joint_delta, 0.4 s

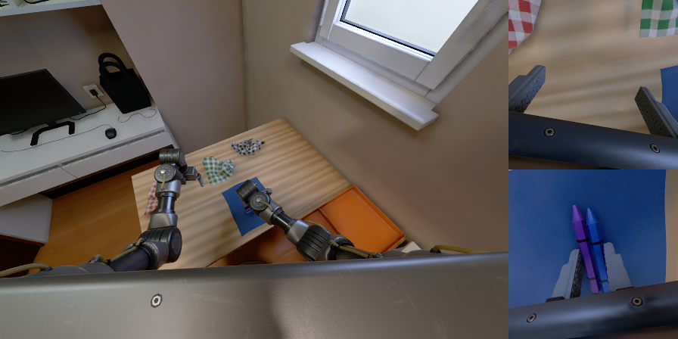R joints 19 -6 -47 68 6 -88 102, 450 -23 24, 8 -16 -98, -89 -46 0, 26. L joints 21 1 5 81 -5 -101 -1, 542 291 114, 0 0 -100, 0 -100 0, 110. Torso joints 928. Base. Head -3 55. Camera 122 -3 833, 57 -3 -82, -5 -100 0

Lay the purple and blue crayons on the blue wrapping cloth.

R501496501479500517500510 B500500500
